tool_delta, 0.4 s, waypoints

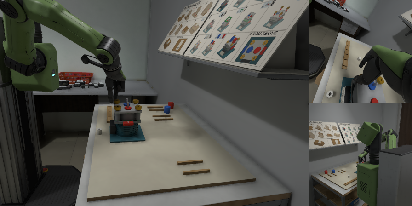R -154 226 751, -2 100 2, 14 -2 99, 18, tips 15 23 124, 15 69 125, 6 44 74, -10 40 66. Base. Camera 1193, 2 30 95, 100 -7 0

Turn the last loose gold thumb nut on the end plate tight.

R469477499503496506498t501501500i499499500m500500500r500501499 B500500500
